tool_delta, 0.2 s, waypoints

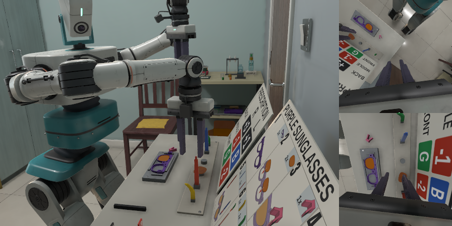R 47 370 793, -1 100 1, 90 1 -43, 46. L 40 167 1095, 0 100 0, -53 0 85, 29. Base. Camera 438, -2 29 96, 100 6 0

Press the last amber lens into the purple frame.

R494529516499500505504 L500500500 B500500500
